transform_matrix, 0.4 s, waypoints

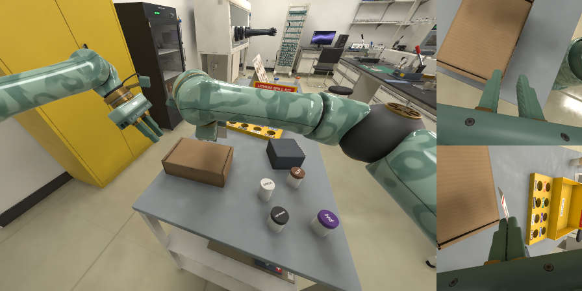R 573 65 1062, 70 -2 -71, 71 -3 70, 0. L 534 239 1044, 0 -51 -86, -100 0 0, 22. Base. Head 6 39. Camera 184 9 1305, 77 8 -63, 11 -99 0
right matrix: 0.035 0.710 0.704 0.573 0.999 -0.026 -0.023 0.065 0.002 0.704 -0.710 1.062; gripper: 0.000
left matrix: -0.006 -1.000 0.001 0.534 -0.861 0.004 -0.509 0.239 0.509 -0.004 -0.861 1.044; gripper: 0.022
base: 0.000 0.000 0.000
head: 0.105 0.680

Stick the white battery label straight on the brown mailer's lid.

right matrix: 0.031 0.711 0.703 0.573 1.000 -0.023 -0.021 0.065 0.002 0.703 -0.711 1.062
left matrix: -0.007 -1.000 0.002 0.534 -0.862 0.005 -0.507 0.238 0.507 -0.005 -0.862 1.044
base: 0.008 0.088 -0.113
head: 0.103 0.680
